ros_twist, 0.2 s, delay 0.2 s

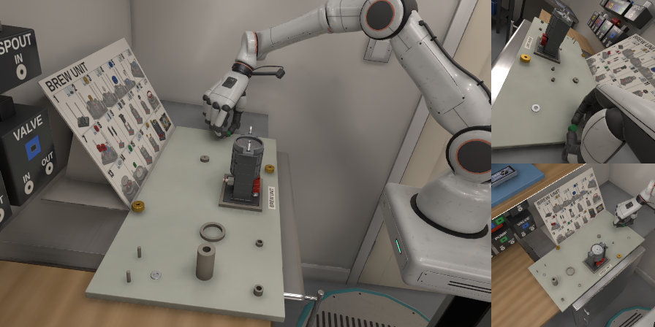R 649 -241 864, 0 0 -100, 41 91 0, 4, tips 24 47 155, 25 83 157, 9 61 105, -14 57 94, -30 55 84. Base. Camera 497 716 1342, 7 -86 -51, -98 -15 12

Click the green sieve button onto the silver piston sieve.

twist: {linear: {x: -0.002, y: 0.001, z: 0.005}, angular: {x: 0.00, y: 0.00, z: 0.00}}
gripper: {position: 0.000}
thumb: {thumb_x: 0.005, thumb_y: 0.009, thumb_z: -0.010}
index: {index_x: 0.003, index_y: -0.005, index_z: -0.012}
middle: {middle_x: 0.001, middle_y: -0.004, middle_z: -0.019}
ring: {ring_x: 0.001, ring_y: -0.001, ring_z: -0.015}
little: {little_x: 0.001, little_y: 0.000, little_z: -0.016}
cmd_vel: {linear: {x: 0.000, y: 0.000}, angular: {z: 0.00}}
